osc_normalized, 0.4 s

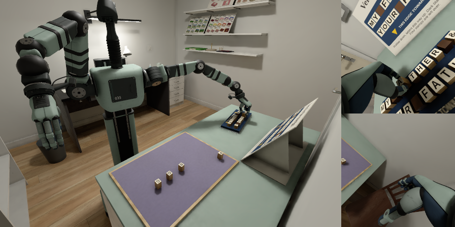R 483 -290 303, 0 0 -100, 100 0 0, 81, tips 13 -10 103, 18 89 104, 3 90 105, -11 90 102. L 397 738 58, -1 -1 -100, -92 -38 1, 7, tips 14 -25 104, 13 -53 105, 5 -38 53, -9 -36 47. Base. Camera 975 -213 561, -76 46 -45, 52 85 -1

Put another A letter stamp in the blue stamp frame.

[0.000, -0.002, -0.001, 0.000, 0.000, 0.000, -1.00, 0.000, 0.000, 0.000, 0.000, 0.000, 0.000, 0.000, 0.000, 0.000, 0.000, 0.000, 0.000, -0.001, 0.001, -0.013, 0.004, -0.001, 0.006, 1.00, 0.000, 0.000, 0.000, 0.000, 0.000, 0.000, 0.000, 0.000, 0.000, 0.000, 0.000, 0.000, 0.000, 0.000, 0.000]
